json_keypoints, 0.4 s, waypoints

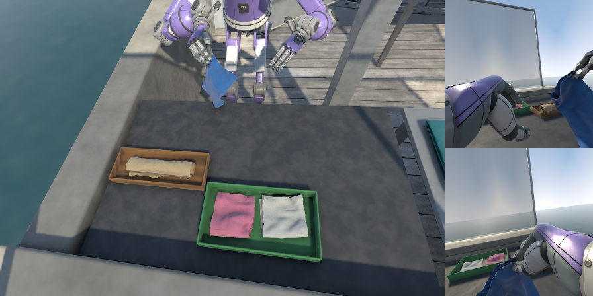R 582 -73 1081, 61 50 -62, 79 -50 37, 0, tips 12 38 125, 21 49 125, 5 52 127, -12 47 122. L 520 164 1010, 46 -62 -64, -81 -1 -58, 49, tips 14 -15 124, 21 -79 125, 4 -79 125, -13 -80 122. Base. Camera 1306 142 1647, -51 -16 -85, -14 98 -11
{"right": {"points": [509.2, -132.1, 1155.4, 574.0, -67.7, 1077.0, 589.7, -77.6, 1084.4], "thumb": [12.0, 37.9, 124.8], "index": [20.9, 48.8, 125.1], "middle": [5.4, 51.8, 126.7], "ring": [-12.4, 46.8, 121.9]}, "left": {"points": [465.0, 238.0, 1086.6, 492.2, 163.8, 989.9, 548.5, 164.3, 1030.2], "thumb": [14.5, -14.7, 124.1], "index": [21.3, -78.7, 125.4], "middle": [4.1, -79.0, 125.5], "ring": [-12.6, -79.5, 121.7]}, "base": [0.0, 0.0, 0.000]}

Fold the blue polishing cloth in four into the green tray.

{"right": {"points": [529.9, -147.9, 1196.2, 576.8, -78.5, 1109.7, 594.5, -84.1, 1117.1], "thumb": [18.6, 68.5, 111.1], "index": [18.9, 30.2, 116.7], "middle": [4.7, 40.9, 120.7], "ring": [-12.4, 47.5, 121.9]}, "left": {"points": [480.0, 234.3, 1106.4, 499.5, 153.9, 1012.9, 557.6, 154.3, 1050.1], "thumb": [14.6, -15.9, 124.1], "index": [21.2, -78.7, 125.4], "ring": [-12.5, -78.1, 121.7]}, "base": [1.0, 0.8, 0.000]}
